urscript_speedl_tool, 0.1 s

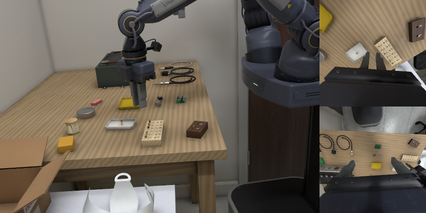R 55 100 1156, 0 100 0, 10 0 -99, 110. L -86 315 903, 0 100 1, 66 1 -75, 19. Camera 397, -3 35 94, 100 9 0

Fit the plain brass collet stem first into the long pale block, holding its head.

speedl(in_tool([0.000, 0.000, 0.000, 0.00, 0.00, 0.00]), a=5) # right
rq_move(0) # right
speedl(in_tool([0.062, 0.110, 0.000, 0.01, -0.04, 0.72]), a=5) # left
rq_move(212) # left
